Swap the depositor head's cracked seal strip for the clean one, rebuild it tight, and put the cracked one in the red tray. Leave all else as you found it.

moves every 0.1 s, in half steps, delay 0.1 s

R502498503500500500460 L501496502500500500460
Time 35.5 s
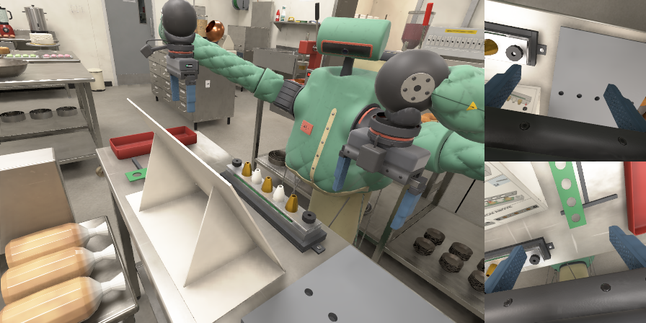C528 R462556431500600500447500584110e436519553 L561570343500600500554500416110e680544314

R510492501501500497460 L500488507502500499460
R525484500502500496460 L494476513502500496460e475480493
R548472496503498494460 L487458521503498494460e457468490
R569462493506496490460 L480442530506498490460e446452490
R580458491509496488472 L477432536507498489470
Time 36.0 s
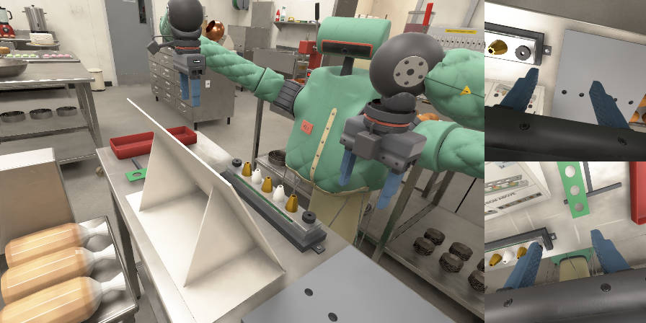C528 R469552430504600502446500584056e436517550 L559564345504600502554500416058e676540313

R586454493508498486500 L474424540509496488500
R586452493508498486500e511472450 L476422539508496486500
R587452492508496486500e515468445 L474422540508496486500
R585462491508496486500e512476445 L476432539509498488500
R578478492508498486500e508488449 L475448537509498488500
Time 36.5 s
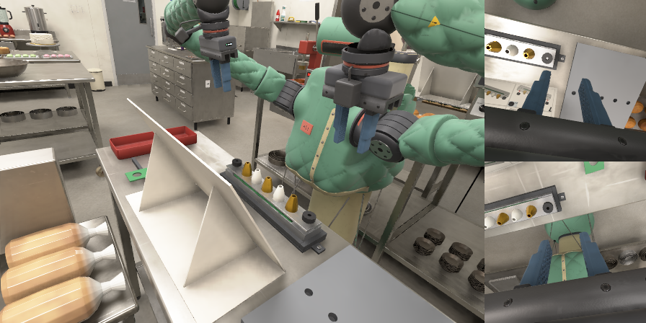C528 R492540426516598511443500582038e440508538 L552544355516598511557500418038e661522314

R559498494506498490500 L480474530506498490500
R527518499 L491506517
R508520502501500497500 L499514505502500499500
R503510505 L501506502
hold
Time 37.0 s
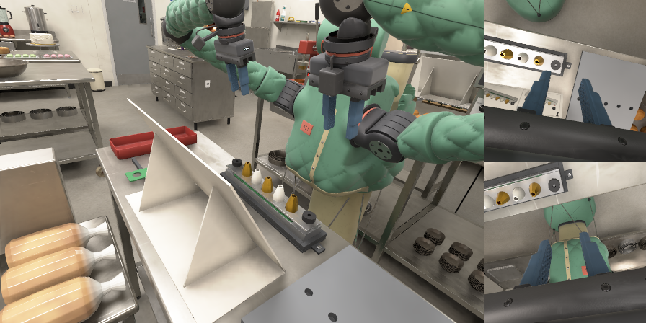C528 R502542425521597515442500582038e440507531 L548542360521597515557500418038e654515315

hold
hold
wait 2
R500496504 L501496506
R500494504 L501494506
hold
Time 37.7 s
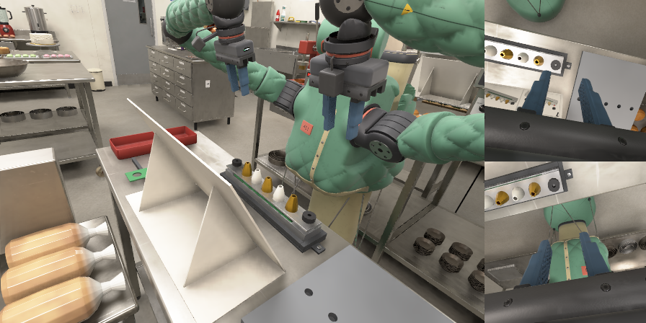C528 R502542425521597515442500582038e440508531 L549542360521597515557500418038e654515315

hold
hold
Le499488505
Le502474512
Le505466518
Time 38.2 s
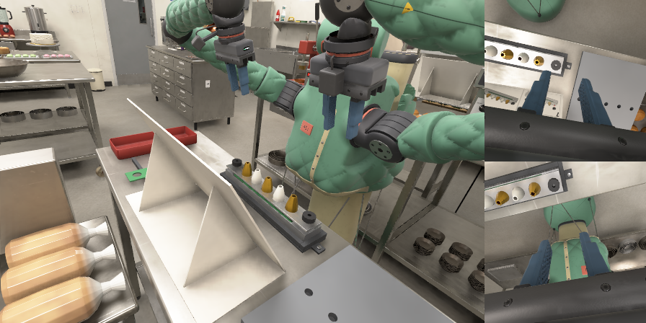C528 R502542425521597515442500582038e440508531 L549542360521597515558500418038e655514315

Le504464519
Le505464520
Le504460523
Le504460523
Le503458526
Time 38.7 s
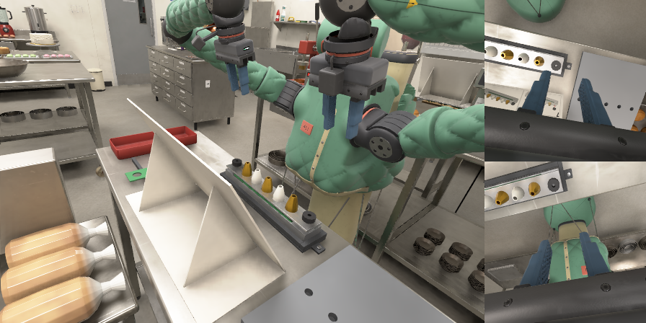C528 R502541425522597515442500582038e440507531 L548541360521597515557500418038e658504321

Le501458527
Le500464523
hold
hold
hold
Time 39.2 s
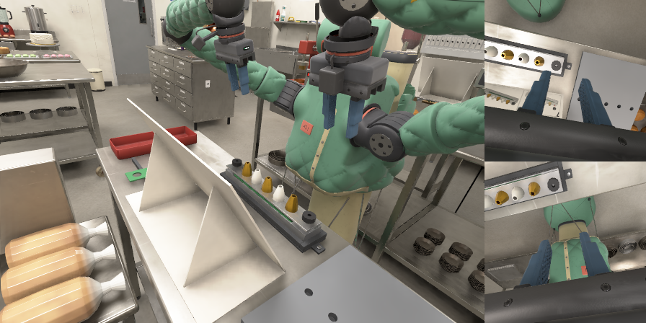C528 R502541425521597515442500582038e440507531 L549541360521597515557500418038e661495327

R503504501499522503500 L501504502498510501500e485516486
R504512500499548503500 L500510504498524501500e476534470
R503520498498574504500e511478535 L500516504499542503500e467558454
R501528495499594505500e517466546 L498524501499558505500e463572447
R500530493500604507500e525460543 L499530498497568506500e468558461
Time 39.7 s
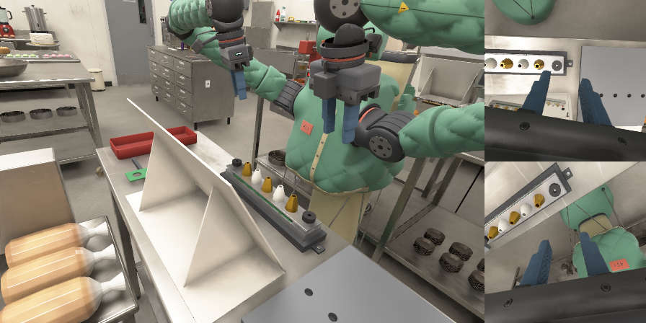C528 R503545424523597505481500598038e442504537 L548545360522597509537500407038e657502322

R500530496500610507500e531452538 L500534500500576507500e479538475
R501528497501610506500e536446530 L499532503500576507500e486526483
R499528498501608506500e543438519 L498532504500576507500e489526485
R498530497503608505500e551432505 L495534503501578506500e494530485
R496530498505608504500e556430493 L494534501504576507500e497532486
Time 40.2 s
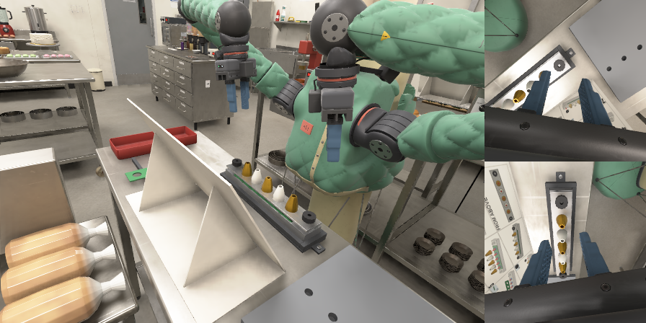C528 R502554422512598488574500568038e452489547 L548554359516598494467500406038e654514315

R497530499506608503500e564426482 L494534501504576507500e501534486
R498530501506608503500e570424474 L495532503506576506500e501536486
R499528503505606501500e574426465 L497532506505576504500e502536487
R500530504506606499500e579430457 L497532506505576504500e505536488
R500530504505610497500e583434448 L495534507506578503500e506536490
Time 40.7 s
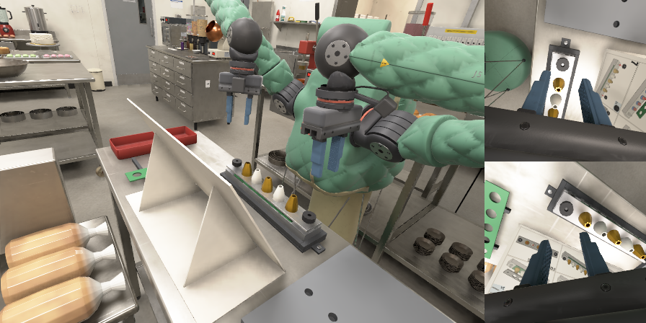C528 R502564422497599490596500472038e471468544 L546565360505599491412500452038e656523312

R502530503505608497500e580442443 L497532506508576502500e506534490
R502530503505606497500e578448439 L497532506507576500500e504534491
R502530503504608495500e579454436 L497534506507576500500e501532490
R503530501501608495500e577460437 L498536508507576500500e502530492
R504534502499608494500e577466433 L498540508506574499500e500528491
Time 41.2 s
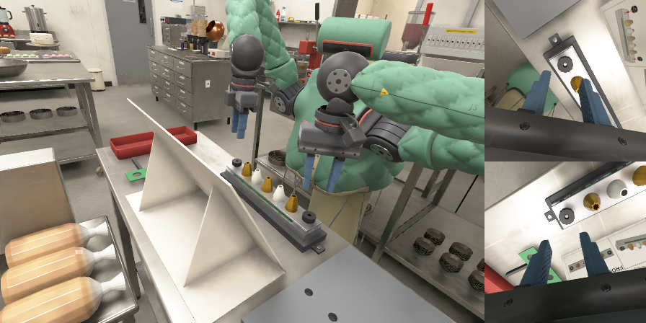C528 R502573422496600499525500403038e494451531 L545575361500600497403500523038e658532309

R505538501499600494500e539488443 L500542507503560498500e496526493
R503544501500594496500e521500444 L500542504502548499500e496524493
R501544502498566497500e502508451 L499532505502530499500e500518496
R501538502499538498500e483514462 L500524504502516499500
R502522503499516498500e477514476 L502512503
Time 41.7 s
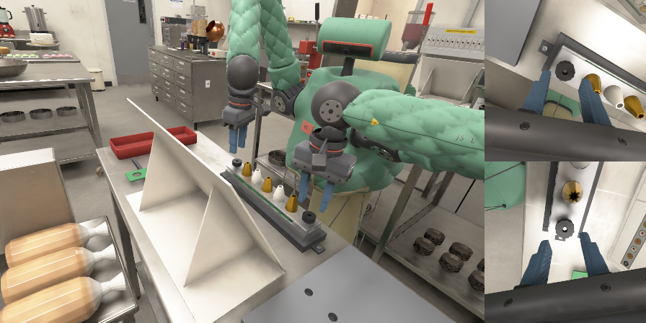C528 R503584421500600500448500415038e507446518 L545586361500600500422500563038e657538308

Re487510485
hold
hold
hold
hold
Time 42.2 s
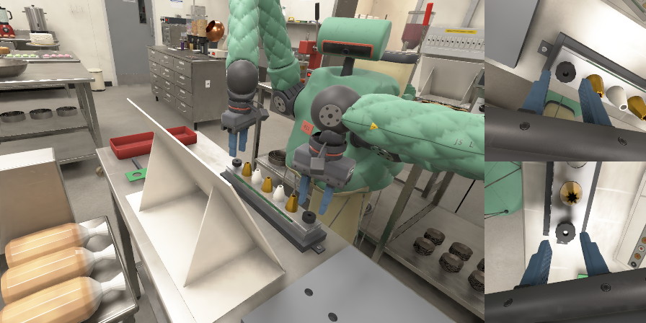C528 R503586421500600500445500417038e505447517 L545587361500600500423500564038e658538307

R501510502e481512483 L499508503
R501522502e468518477 L499518503
R501528502e458526475 L499526503
R501530502e453530478 L501528502
R501528502e456530479 L502526503498500501500
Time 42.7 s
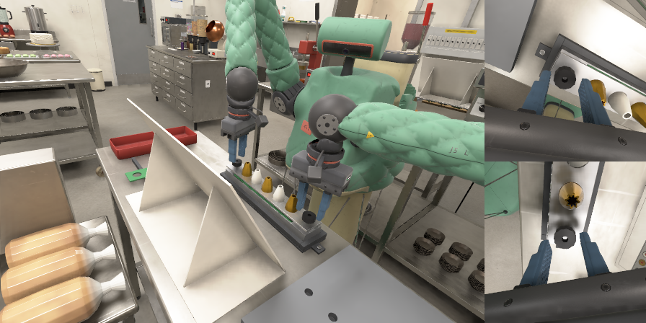C528 R503592421500600500445500417038e500450515 L545592361500600500423500564038e657539307

R501522502e468524479 L500520504
Re480516481 L500510504
R502502503
hold
R501498502501500502462 L502496503500500500462
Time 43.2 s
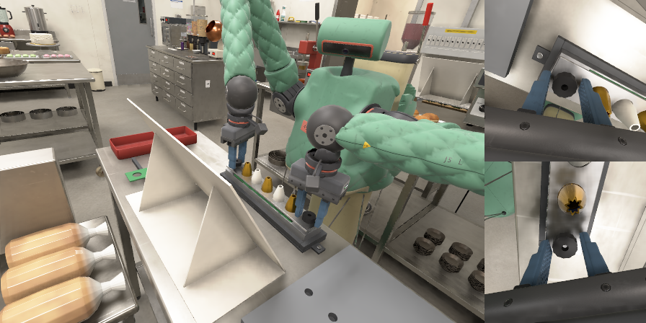C528 R503596421500600500445500417038e494454513 L545596362500600500423500564038e657541307

hold
hold
hold
hold
hold
R501498502500478500500e439534510 L499498503500478500500
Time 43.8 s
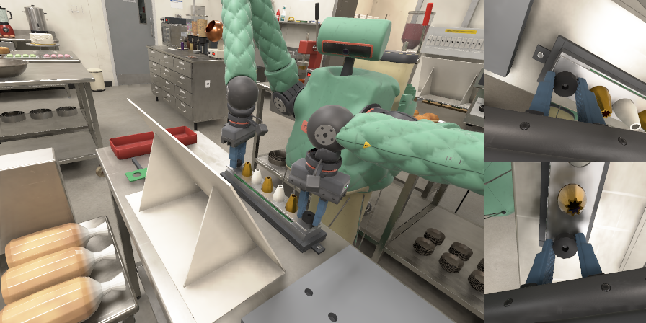C528 R503596421500600501445500417028e495453512 L545596362500600500423500564028e657541307

R499498503500452500500e406554521 L499498503500452500500
R499498503499424498500 L499498503500424500500
R501498502499402498500 L501498502500402500500e498498501
R501498502499392498500 L501498502500392500500
R501498502499392498500 L501498502500392500500e500496500
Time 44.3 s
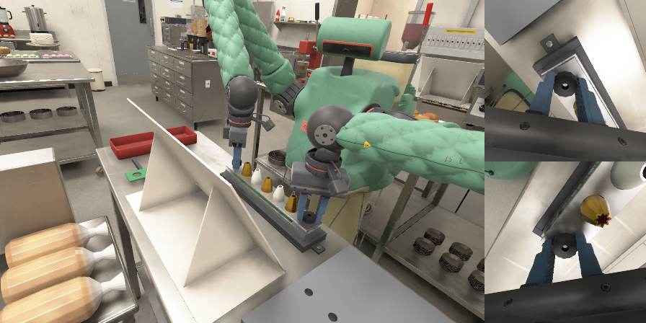C528 R503596421499600500504500400028e477464518 L545596362500600500400500507028e658540307

R501498502500392500500 L501498502500392500500
R502498503500394500500e435568507 L501498502500392500500e498492501
R502498503500392500500 L501498502500390500500
R502498503500394500500e444566502 L501498502500394500500e498492501
R502498503502392499500 L500498500500392500500
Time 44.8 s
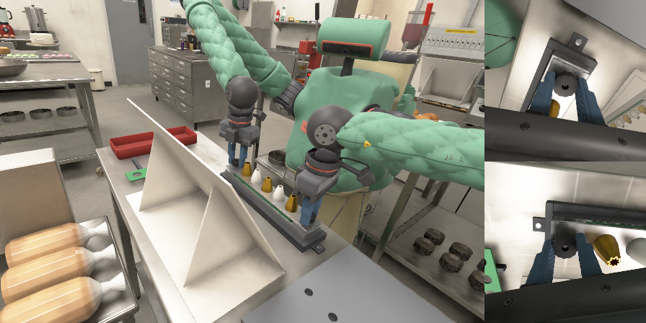C528 R503596421499600500587501450028e458482523 L545596362500600500441500419028e658539307

R502498503502392499500e453564499 L500498500498390501500e497492499
R501498502502392499500 L500498500498392501500
R501498502502394499500e460558498 L500498500498394501500e497492502
R501498502500394500500 L500498500498392501500
R502498503500394500500e466556497 L501498502498392501500e497490502
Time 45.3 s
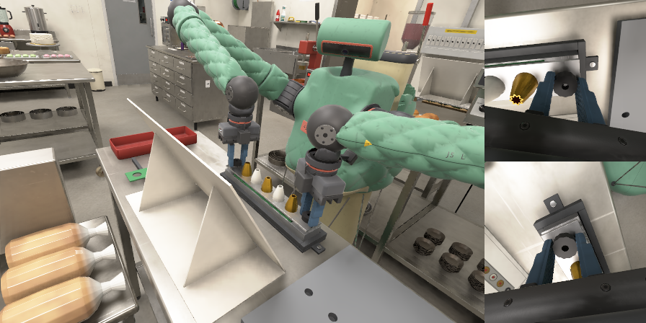C528 R503596421499600500587501549028e447497525 L545596362500600500538500408028e658537308

R502498503502396499500e470552496 L500498500500394500500
R502498503502394499500e472552495 L500498500500394500500
R501498502502394499500e474552494 L500498500498394501500
R501498502502392499500 L500498500498392501500
R501498502502392499500e478548494 L500498500498392501500e496488500
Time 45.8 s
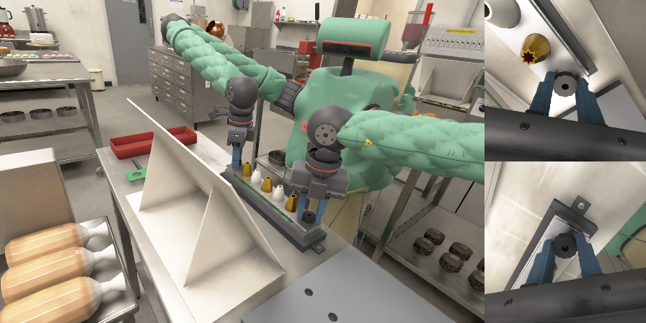C528 R503596421499600500506500600028e440510525 L545596362500600500599500483028e659534309

R502498503502398499500 L500498500500398500500
R501498502500416500500e484536493 L501498502500414500500e494508497
R501498502500444500510 L501498502498442501510
R501498502500490500500 L501498502498490501500
R501498502500538500500 L501498502500538500500
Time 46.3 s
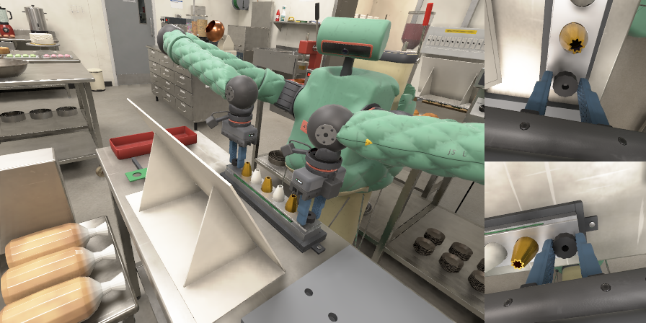C528 R503596421500600500438500578029e435519525 L545596362500600500585501553038e659534309

R502498503500576500500e511474496 L501496502500576500500
R502496503500600500500 L501496502500600500500
R502496503500610500500e519460496 L502496503500610500500
R499498503500610500500 L500498504500608500500
R499498503500612500500e521458497 L499496503498612501500e491504496
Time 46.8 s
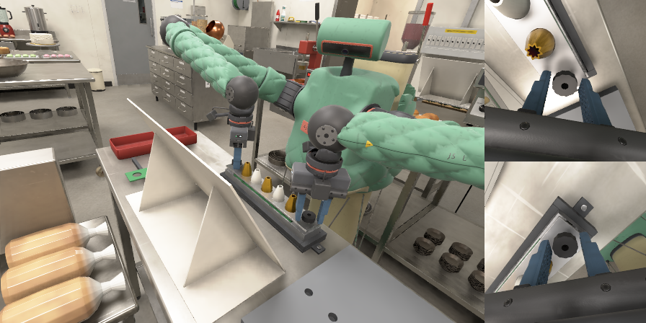C528 R503596421499600500513500599038e439511525 L545596361500600500597501476038e659537308

R499498503497612499500 L501496502497612499500
R502496503498610501500e524456493 L501496502499610498500e494504497
R501496502500612500500e529452490 L499498503500612500500
R501496502500612500500 L501498502500612500500
R501498502498610501500e531454489 L502498503500610500500e494508497
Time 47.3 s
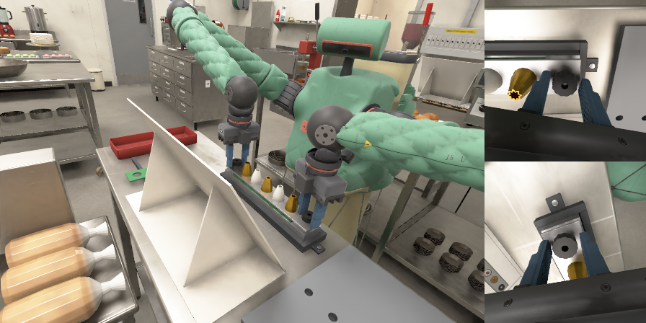C528 R503596421500600500593500536038e446498525 L545596361500600500527500404038e658539307

R501498502498608501500e536450486 L499496503500610500500
R500496504500610500500 L499496503498610501500
R500496504500610500500e542448485 L502498503498610501500e494508497
R501496502500608500500 L502496503499608498500
R501496502498610501500e553444479 L501496502499610498500e492504498
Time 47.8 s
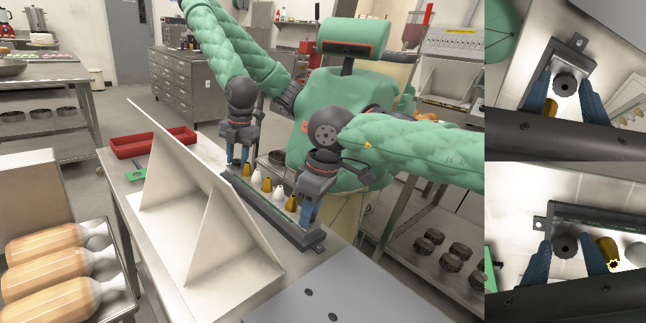C528 R503596421500600500578500438038e457483523 L545596362500600500430500429038e658541307

R501498502498610501500 L499498503500610500500
R501496502500612500500e566440474 L499496503498612501500e496506498
R500498504500608500500 L501496502498608501500
R500498504500610500500 L501496502500610500500e496506498
R501496502500606500500 L499498503500606500500
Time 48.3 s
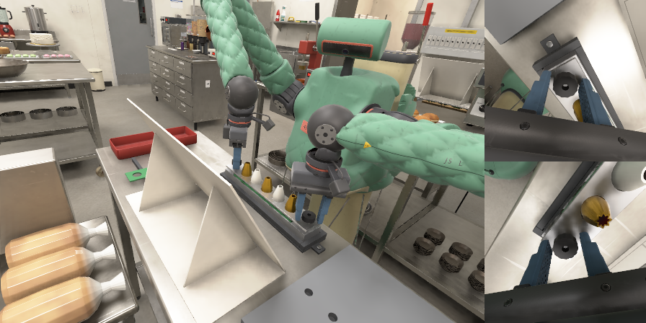C528 R503596421500600500485500401038e475466519 L545596361500600500403500525038e658543306

R501496502498586501500 L499498503500588500500
R499498503498556501485 L502498503500558500486
R499498503500508500500 L500496504500508500500e500496500
R499498503500464500500 L499496503500464500500
R499498505500424500500 L498496501500424500500
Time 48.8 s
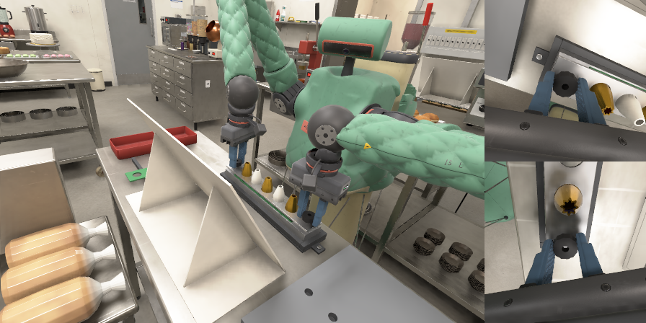C528 R503596421499600500442500419029e489456515 L545596362500600500425500566029e657544306

R500498504500400500500 L499496503500400500500e500498500
R499498503500388500500 L501496502500388500494
R499498503500386500500 L501496502500388500500e499492503
R501498502500386500500e422572508 L501496502500386500500
R501498502500386500500 L501496502500386500500
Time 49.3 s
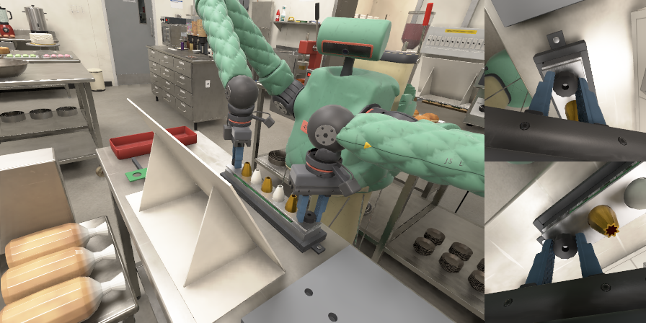C528 R503596421500600500532500405029e469471521 L545596362499600500402500478029e658542307

R501498502500390500500 L501496502500390500500
R501498502500390500500e442570503 L501496502500390500500e496494500
R501498502500388500500 L501496502500388500500
R501498502500388500500e449566499 L501496502500390500500e497492502
R501498502502388499500 L501496502500390500500
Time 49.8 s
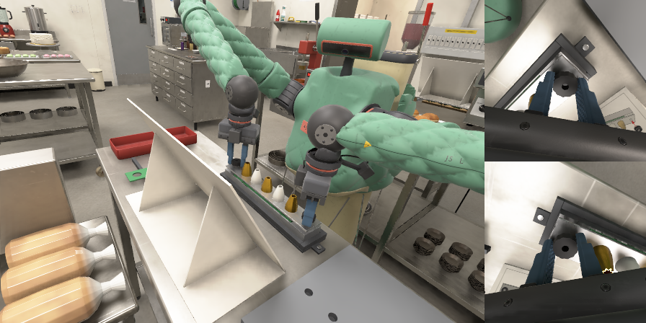C528 R503596421499600500598501480029e453487524 L545596362499600500471500404029e658541307

R501498502502388499500e459564496 L501496502500390500500e496492500
R501498502499390498500 L501496502500390500500
R501498502499390498500e466558497 L501496502500390500500e497492502
R502498503500390500500 L501496502501388502500
R504498502500390500500e471556494 L501496502501388502500e498492501
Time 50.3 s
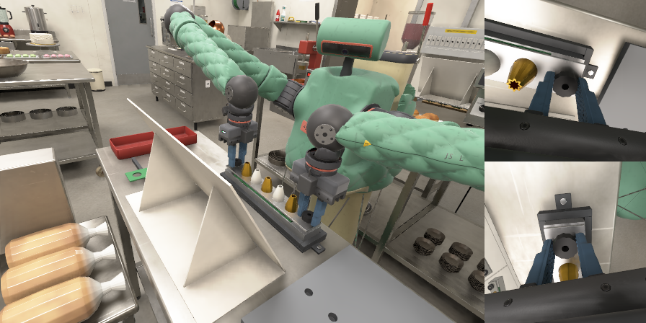C528 R503596421499600500566501575029e444502525 L545596362500600499567500426029e658539308

R501498502502388499500 L501496502501388502500
R502498503502388499500e474552492 L501496502500390500500e497490502
R502498503502388499500 L501496502500390500500
R502498503500394500500e480546493 L501496502500392500500e497490502
R502498503500412500500 L501496502500412500500
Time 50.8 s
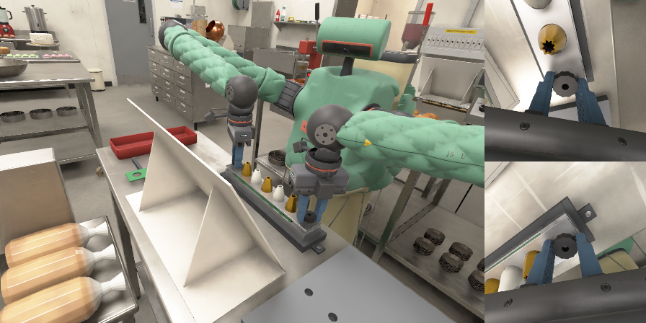C528 R503595421499600500468500595029e437515525 L545596362500600500598500522029e658536308

R502498503502438499500 L501496502500438500500
R502498503502466499500 L501496502500466500500
R502498503500488500500 L501496502500488500500
hold
hold
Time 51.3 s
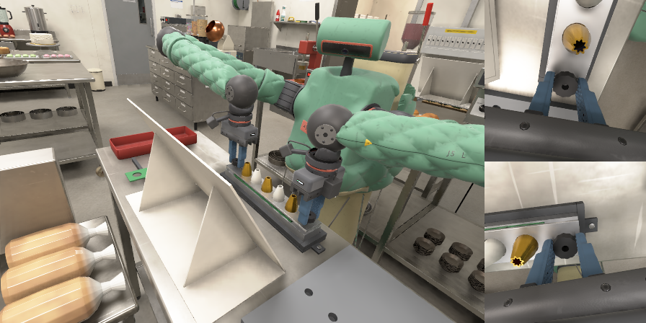C528 R503595421499600500434500575029e435521525 L545596362500600500581500558029e659536308

R502498503500524500510e504492495 L501496502500524500510
R502498503500552500509 L501496502500552500509e495500499
R502498503500580500500 L501496502500580500500
R502498503500602500500e514468497 L501496502500600500500e494506497
R501498502500608500500 L501498502500608500500
